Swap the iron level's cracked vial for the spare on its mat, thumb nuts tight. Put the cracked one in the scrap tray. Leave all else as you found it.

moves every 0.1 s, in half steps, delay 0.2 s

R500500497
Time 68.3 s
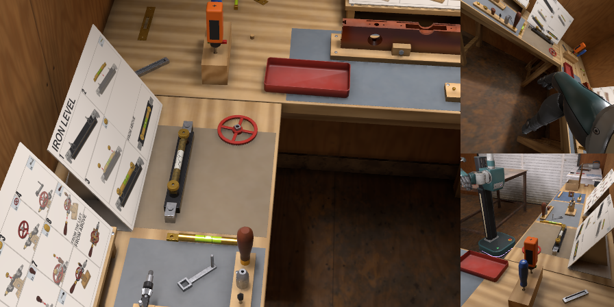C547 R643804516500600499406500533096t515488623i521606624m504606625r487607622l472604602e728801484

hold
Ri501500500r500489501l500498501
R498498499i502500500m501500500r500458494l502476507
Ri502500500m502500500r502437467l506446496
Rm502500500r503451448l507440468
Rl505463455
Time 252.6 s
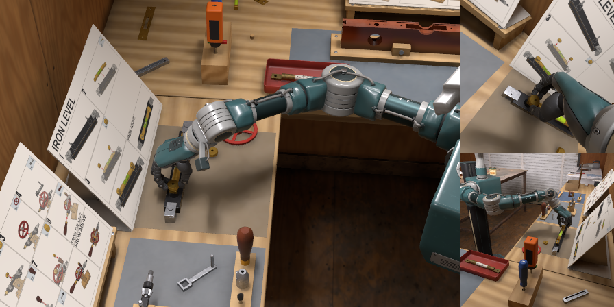C547 R460845541500600499402500518020t514529624i524565625m506563625r491540560l479540554e557804578

R501500498501476498500t501500500i501502500m500501500
R503500500501418498500t502499500i501503500m500502500
R503500503500392500500t502498500i500503500m500502500e528518563
R503498500500394500500t500497500i500504500m500504500
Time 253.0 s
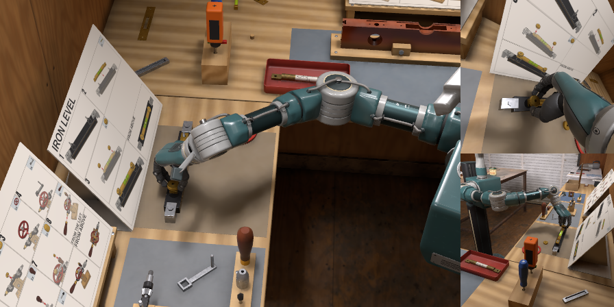C547 R459844540500600500412500548023t512527624i524565625m506565625r491540561l479540555e554803571

R501498496500400500500t501501500i499495500m500495500r499500505l500499504e510512516
R501500496500404500500t501501500i499495500m500495500
R500498497499408502500t501501500i499495500
R503498497499426502500t501503499i499498499m500500499
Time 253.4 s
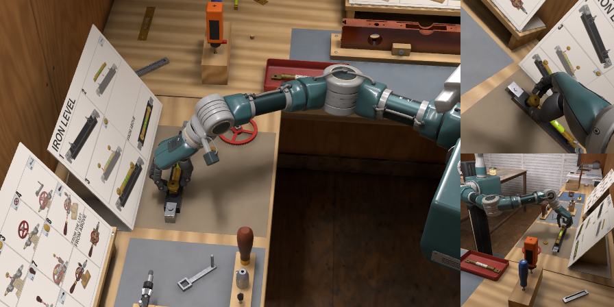C547 R460845541501600500402501478027t514525624i524568625m506567625r490540562l479540556e558806580

R504498495499458502500t501509498i499496498m500498498r500501499l501500499
R504498495500504500500t501514497i499494498m500495498r500500497l501500497
R503498497500552500500t501514497i499492498m500494498
R503498497500582500500t502514496m500494497r500500497l501500497e516482534
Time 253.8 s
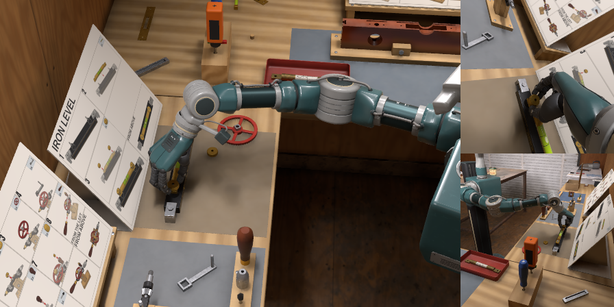C547 R459845541500600500424500435022t515528624i523566625m506564625r490540565l479539559e555809575

R503498497500594500500t503514496i499492498m500493497r500500497
R501498496500596500500l501501498
R501498496500602500500i499491498r500501497l500500498
R501498496500612500500
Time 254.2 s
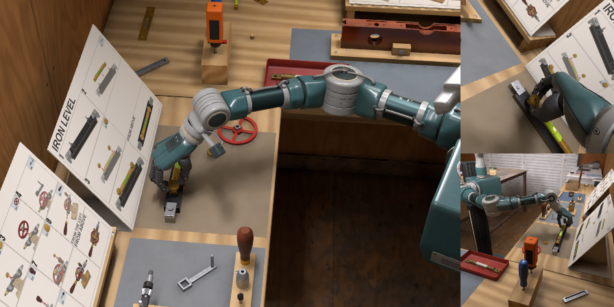C547 R459845541501600500403501475020t514529624i524565625m506563625r490540561l479539555e558806581

R501496496502598501500r500501497l500500498
R500496497502556501500
R501496498502520501500
Rt506515496i499494498r500501499l500501499
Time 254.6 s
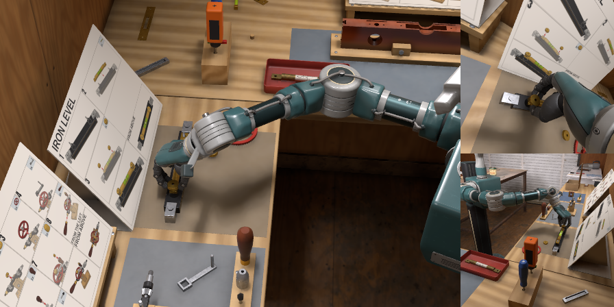C547 R460845541500600499410501544020t513529624i524564625m506563625r490541558l479539553e555801573

hold
hold
Rt507515496r499501499l500501499
hold
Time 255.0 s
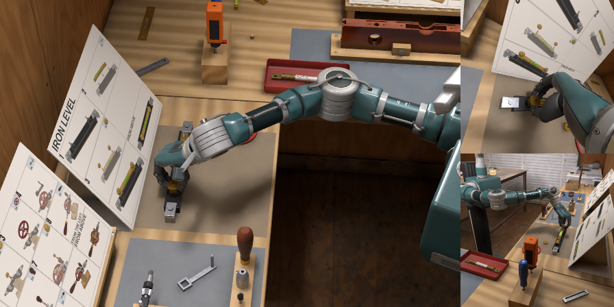C547 R459845540500600500414500552020t512529624i524564625m506563625r490542557l478541552e554801571

hold
hold
R501496498500508500500t504509498i499496499m500496499
Rt500501500i500499500m500499500
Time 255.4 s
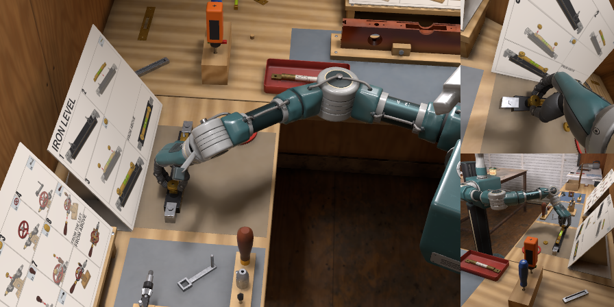C547 R459845541500600500414500551020t513529624i524564625m506563625r489542556l478542551e554801571

R501496498501464498500t500499500i500501500m500501500
R503496500501412498500t500499500i500502500m500502500
R503498500500390500500t500498500i500503500m500502500
R503500500499394502500t500498500i500503500m500502500
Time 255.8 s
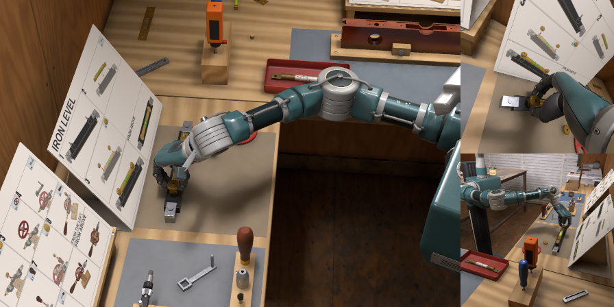C547 R459844541501600500408501539024t513526624i524565625m506565625r489542556l478542551e554801572

R501502496500402500500t502505500i500499500m500495500r501498510l501497509
R501500496500406500500i500499500e495506493
R501500496499408502500m500494500r500499508
R502500494499428502500t501502500i499497500m500498499
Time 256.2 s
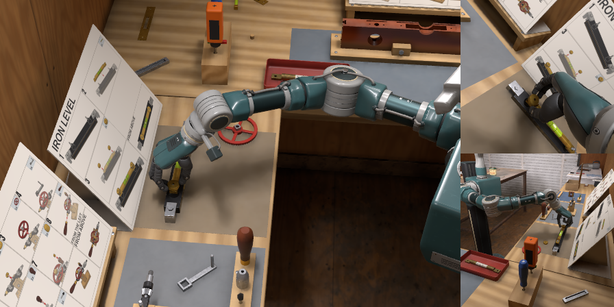C547 R459844541501600501405501469023t514528624i524567626m506564626r490540561l479539556e558807580

R504502493499462502500t500507498i499494498m500495497r500500499l500501499
R505500494500508500500t501514496i499491498m500493497r500500497l501500497
R505500497500552500500t501516495m500493497l501500497
R505498497501582498500t502516495m500492497r500500497l501501497
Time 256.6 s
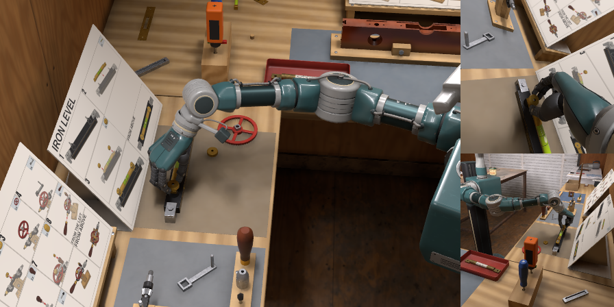C547 R459844541500600500424500435020t515529624i524566625m506563625r490540565l479539559e555807575

R504500495500594500500r500500497l501501497
R502500494500596500500t504514496i498492497r500500497
R502500494500602500500r500500497l500500498e483496470
R501500493500612500500
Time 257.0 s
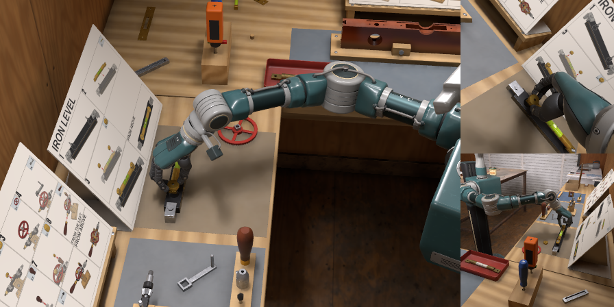C547 R459844541500600500401500483019t512530624i524565626m507563625r490540561l479540555e558805581

R501498493502602501500t502508498i499496499m500495498
R500498494503570503500t500501500i500500501m500499500r500500501l501500501
R500498497502514501500t501500500i500501501m500501500
R501500498500446500500t503499500i500502500m500501500
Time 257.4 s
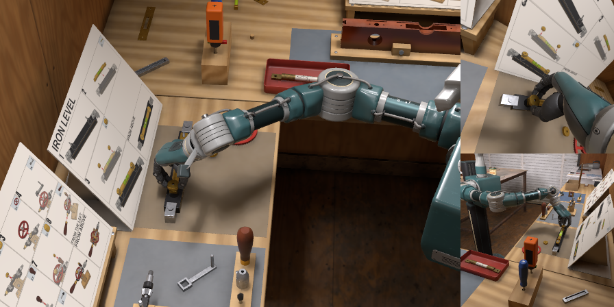C547 R460844541501600499413501549020t511530624i524565625m507564626r490540559l479540553e554803573

R501500498500400500500t503499500i500503500m500502500
R503500500502390501500t502498500i500504500m500502500
R501498498500398503500t503502500i500498500m499499499r500500506l499499505e517502533
R501498498500404503500t502500500i500494499
